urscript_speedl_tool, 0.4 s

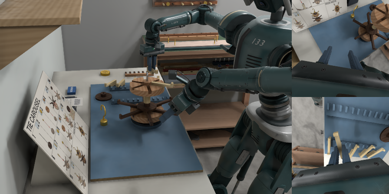R 32 622 1576, -1 100 1, -87 -1 -49, 11. L 77 561 1003, -52 78 35, 56 1 83, 52. Base. Camera 756, 0 44 90, 100 -1 0

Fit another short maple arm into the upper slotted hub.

speedl(in_tool([0.096, 0.045, -0.063, 0.00, 0.01, -0.72]), a=5) # right
rq_move(255) # right
speedl(in_tool([0.000, 0.000, 0.000, 0.00, 0.00, 0.00]), a=5) # left
rq_move(133) # left
set_base([0.000, 0.000, 0.000])
